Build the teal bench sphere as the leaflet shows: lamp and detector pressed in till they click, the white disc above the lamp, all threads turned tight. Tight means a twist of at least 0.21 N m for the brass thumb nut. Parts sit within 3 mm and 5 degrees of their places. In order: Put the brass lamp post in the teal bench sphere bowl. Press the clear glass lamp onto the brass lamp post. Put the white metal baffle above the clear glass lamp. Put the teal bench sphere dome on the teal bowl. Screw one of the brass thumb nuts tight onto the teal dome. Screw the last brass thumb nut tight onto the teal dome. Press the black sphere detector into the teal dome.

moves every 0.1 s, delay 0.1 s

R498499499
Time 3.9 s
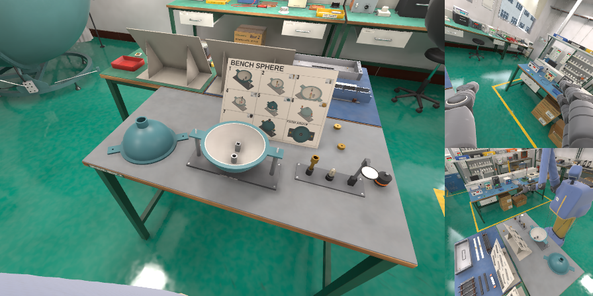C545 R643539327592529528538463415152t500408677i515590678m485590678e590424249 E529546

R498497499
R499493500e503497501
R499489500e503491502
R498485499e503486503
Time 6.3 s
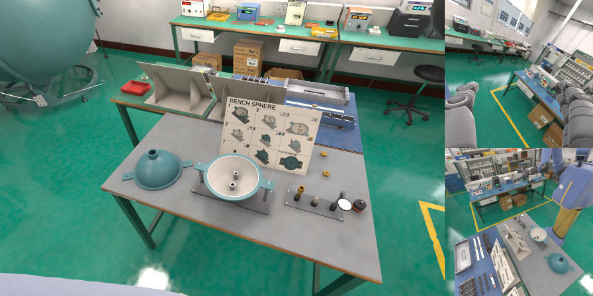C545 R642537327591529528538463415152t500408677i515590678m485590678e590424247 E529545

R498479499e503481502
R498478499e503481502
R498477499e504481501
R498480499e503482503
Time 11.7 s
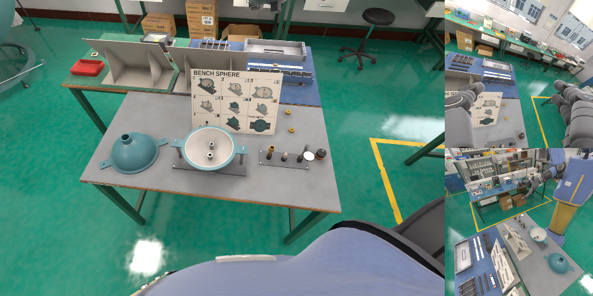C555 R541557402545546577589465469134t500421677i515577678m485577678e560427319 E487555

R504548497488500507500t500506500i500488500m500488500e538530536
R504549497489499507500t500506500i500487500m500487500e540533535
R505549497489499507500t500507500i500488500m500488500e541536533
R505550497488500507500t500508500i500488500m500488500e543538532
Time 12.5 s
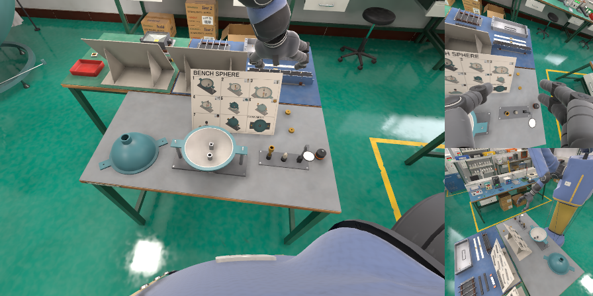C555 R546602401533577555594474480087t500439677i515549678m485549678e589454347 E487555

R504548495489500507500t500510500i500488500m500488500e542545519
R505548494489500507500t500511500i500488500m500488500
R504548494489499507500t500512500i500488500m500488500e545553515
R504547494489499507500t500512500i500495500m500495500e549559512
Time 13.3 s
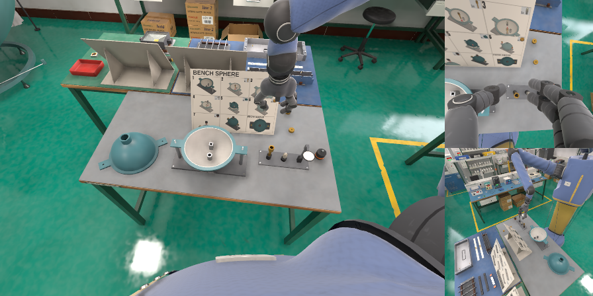C555 R550647396516595526598487487039t500466677i515527678m485527678e617494360 E487555

R504548489489499508500t500505500i500499500m500499500
R504545488490499507500t500509498i500495499m500495499e528548499
R505540487491500506500t500500501i500503501m500503501e528549497
R504531487493500505500t500501501e524540495
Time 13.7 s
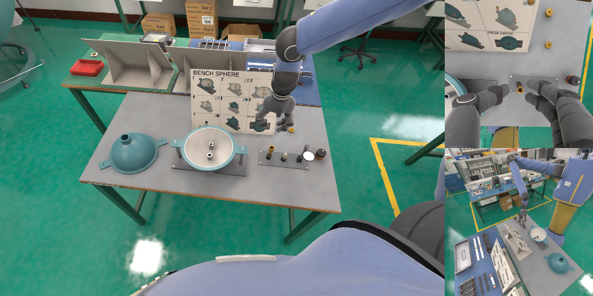C555 R552668391506599510599495489028t500472676i515523677m485523677e627512362 E487555

R502522486494500505500e524536492
R500516488496500503500t500501500e520531493
R500511494e512523496
R499507499e507517498
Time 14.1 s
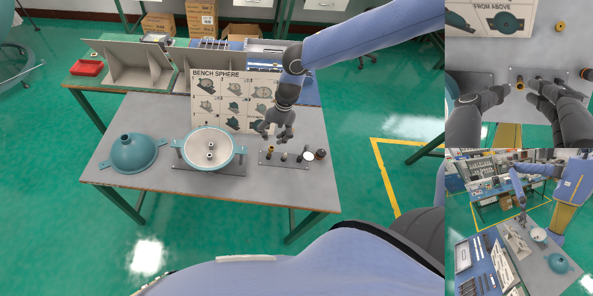C555 R553680386500600500599500489030t500473677i515525678m485525678e635527360 E487555

R499504500e507514497
R499501499e508512496
Re507513496
hold
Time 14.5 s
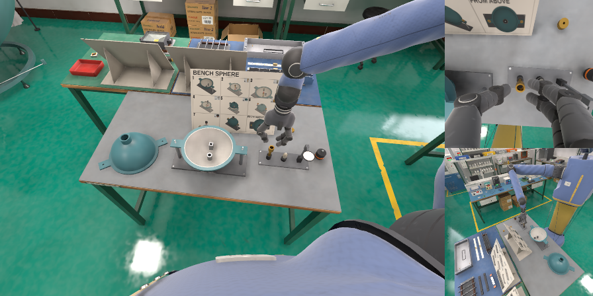C555 R553683386500600500599500489030t500473676i515526678m485526678e638533359 E487555

hold
hold
hold
hold
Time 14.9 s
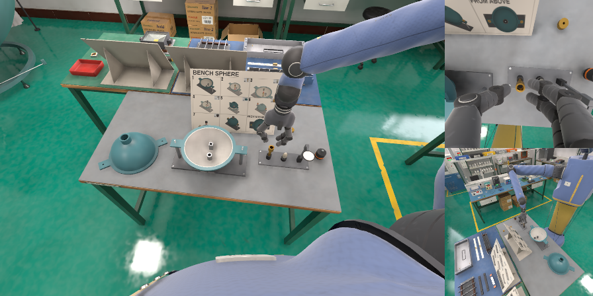C555 R553682386500600500599500489030t500473676i515526678m485526678e638534359 E487555

hold
R499498498
hold
R498498498
hold
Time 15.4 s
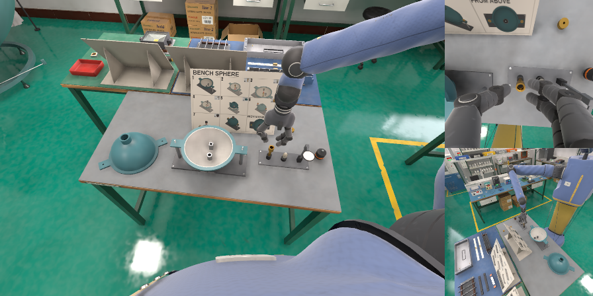C555 R553682386500600500599500489030t500473676i515526678m485526678e638534359 E487555

hold
R500499498
R500504495e506513497
R500510492e511525494
R501513494e512528493
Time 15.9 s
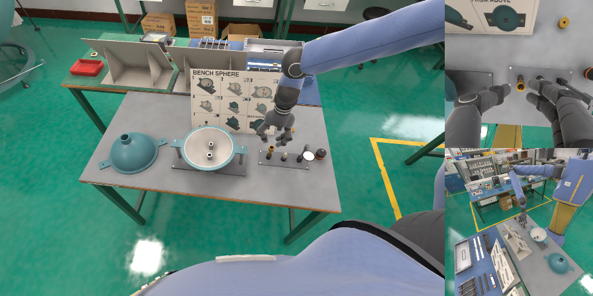C555 R552683385500600500599500489030t500473676i515526678m485526678e639536359 E487555

R500513497
R499512499e503518499
R499513499t500504500i500496500m500496500e502516500
R499508499i500495500m500495500
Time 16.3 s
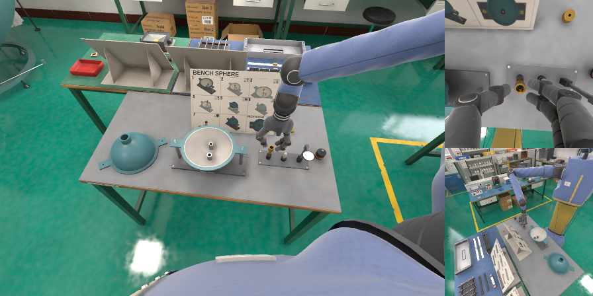C555 R552690384500600500599500489030t500473676i515526678m485526678e641546358 E487555

R499503498t500504500i500495500m500495500
Rt500504500i500495500m500495500
Rt500504500i500495500m500495500
Rt500504500i500495500m500495500
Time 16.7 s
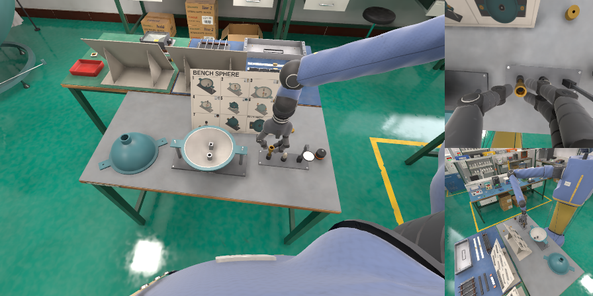C555 R553692383500600500599500489020t500478676i515520678m485520678e641548358 E487555

Rt500504500i500495500m500495500
Rt500499500i500498500m500500499
Rt500503499i500498499m500498499
Rt500506497i500496498m500496498
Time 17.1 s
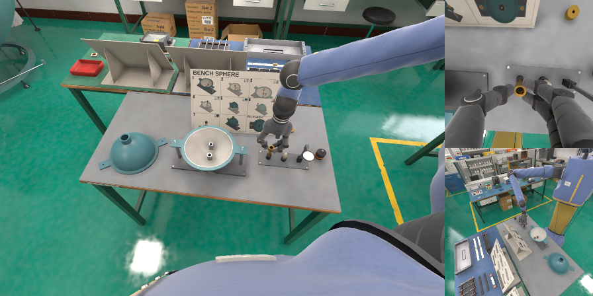C555 R553692383500600500599500489014t500480677i515516679m485517679e641548358 E487555

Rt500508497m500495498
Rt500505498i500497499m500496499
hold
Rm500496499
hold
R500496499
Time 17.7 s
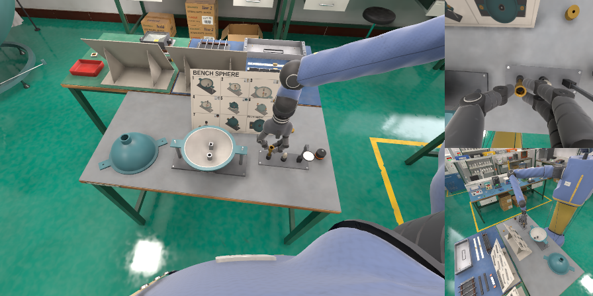C555 R553692383500600500599500489013t500481676i515516678m485517678e641548358 E487555

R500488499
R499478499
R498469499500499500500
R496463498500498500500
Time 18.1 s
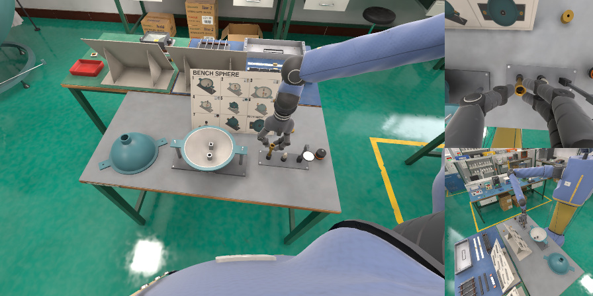C555 R553686383500600500599500489013t500481676i515516678m485517678e642546356 E487555

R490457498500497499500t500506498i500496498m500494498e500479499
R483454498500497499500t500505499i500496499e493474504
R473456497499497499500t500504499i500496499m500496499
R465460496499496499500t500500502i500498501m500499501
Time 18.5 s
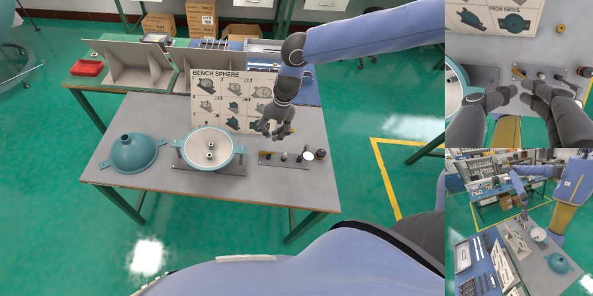C555 R548668383500600501600500493002t500487674i515512677m485512676e642537356 E487555

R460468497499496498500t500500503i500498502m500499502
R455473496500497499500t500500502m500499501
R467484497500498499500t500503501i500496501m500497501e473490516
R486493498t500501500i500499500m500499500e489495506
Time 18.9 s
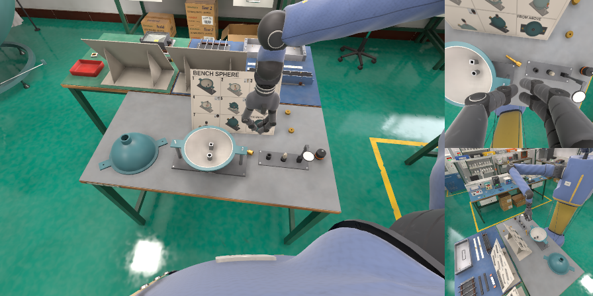C555 R531656382501600501600499498000t500487677i515510678m485511678e630529364 E487555

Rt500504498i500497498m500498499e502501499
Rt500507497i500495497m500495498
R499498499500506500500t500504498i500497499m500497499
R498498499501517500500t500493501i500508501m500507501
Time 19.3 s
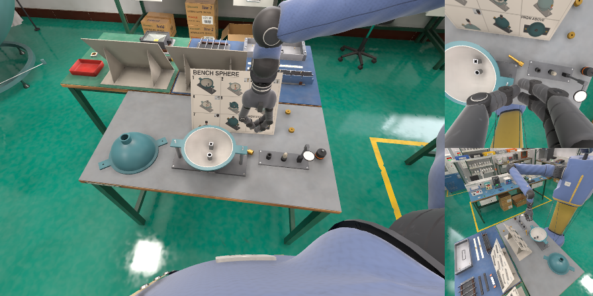C555 R530654382502600500600498497000t500492675i515506677m485507677e627527366 E487555

R498499499501529500500t500482502i500519502m500515501
R499499499500540500500t500479502i500521501m500521501e504506499
R499499499500545500500
R499499498501547500500m500509500e504504499
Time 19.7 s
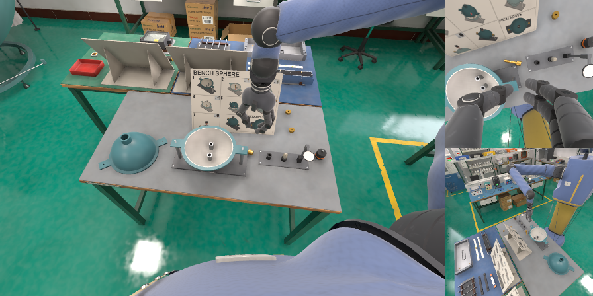C555 R529655382502600500587498451026t500474677i515524678m485523678e627529366 E487555

R499499498501548500500i500503500
R499498499501548500500
R499499499501548500500e504507499
R499499499501548501500
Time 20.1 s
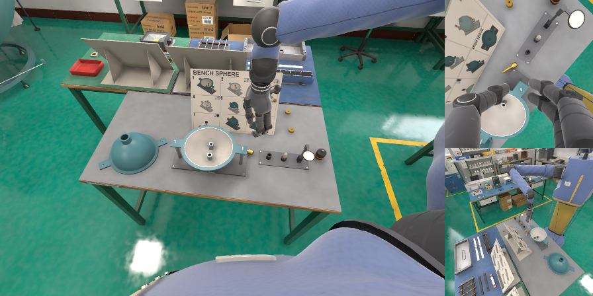C555 R529655382502600500533500406035t500470677i515528678m485528678e627531366 E487555

R499498499501548501500e504505498
R500498498501548500500
R499499498501547500500
R499500498500548500500e503507499
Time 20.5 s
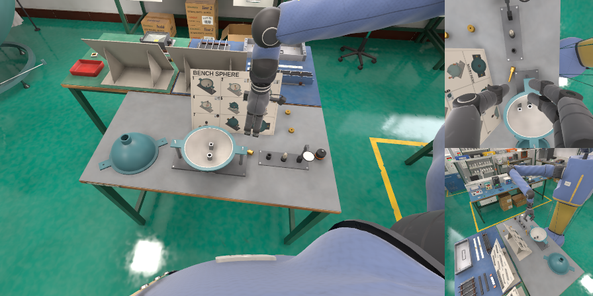C555 R529655382502600501463502407035t500470677i515528678m485528678e628533366 E487555

R499498499500548501500
R499498499501548500500
R499498499501548500500e503505499
R499499499501548500500
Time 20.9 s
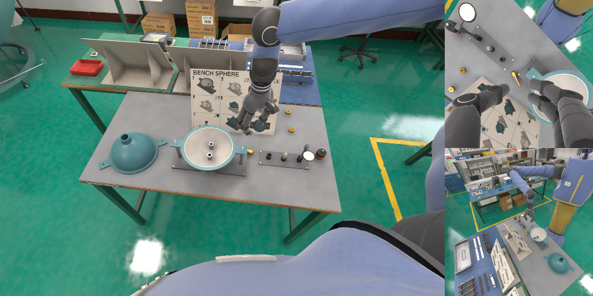C555 R529654382502600501411502455035t500470677i515528678m485528678e629535366 E487555

R499499499501548501500e503505498
R499499498501548501500
R500498498500544500500e502499499
R500499498500539500500e502496499
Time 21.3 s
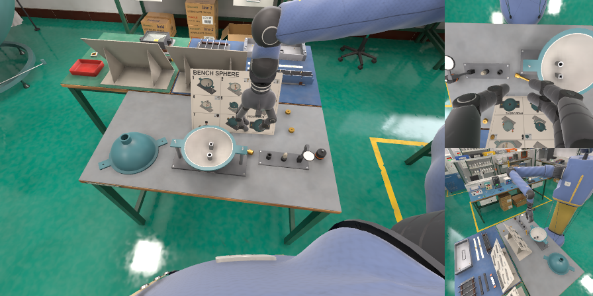C555 R529655382502600501403502525035t500470677i515528678m485528678e629537365 E487555

R500501500501530501500
R501506500501520502500
R503512501501515503500
R505517502502515504500
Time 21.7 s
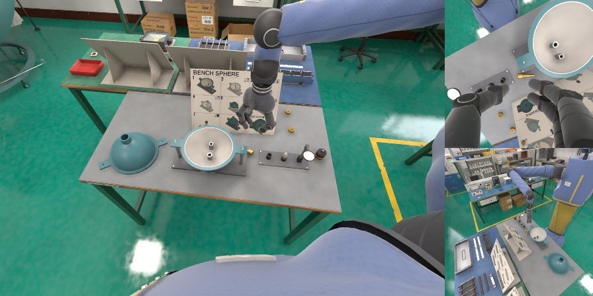C555 R530657382501600501421500561035t500470677i515528678m485528678e630537365 E487555

R506520503502517504500e516515490
R505520502502518505500
R504520502502518505500
R504520501501518505500
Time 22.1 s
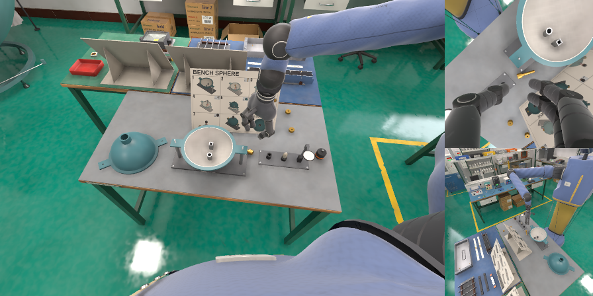C555 R532666384495600504439494579035t500470677i515528678m485528678e636543361 E487555

R504521501501518506500
R504521502501518506500
R504521501501518506500e515514487
R504521501500518506500e514515487
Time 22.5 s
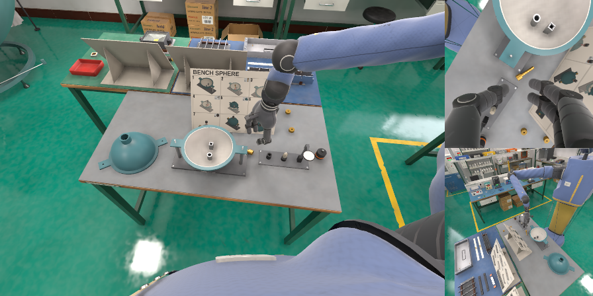C555 R534675386489599507464489593036t500470677i515528678m485528678e642550357 E487555

R503520501500518506500e516517486
R503521501500518507500e515518485
R503520502500518507500
R502520501499516506500
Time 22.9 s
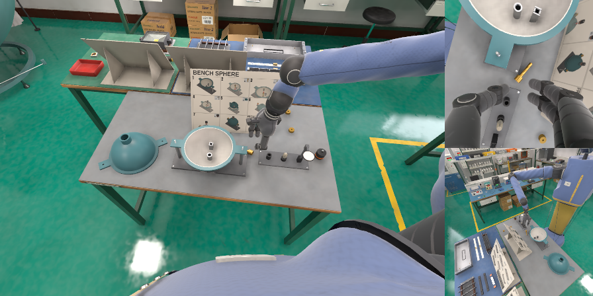C555 R535685387483598510491488599036t500470677i515528678m485528678e647557353 E487555

R501517500499514505500
R500513500500512505500
R499510500500508504500
R498509500
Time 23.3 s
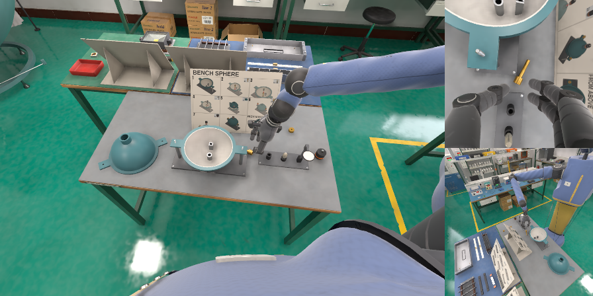C555 R536693387478597513512490599036t500470677i515528678m485528678e650563349 E487555

R497508500500501500500
R497504500
R498501499
hold
